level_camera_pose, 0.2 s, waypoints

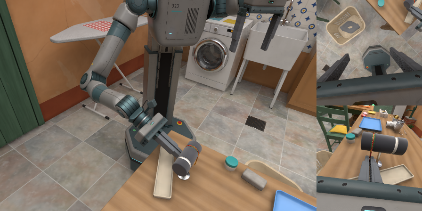R 124 553 475, 77 42 -48, -52 0 -85, 4. L 346 234 718, 0 100 0, -95 0 -31, 128. Camera 1418, 5 58 81, 100 -8 0
R531638369577542452448500415004 L586559429500600500405500469128

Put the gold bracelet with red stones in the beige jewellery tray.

R530637370576544453447500415000
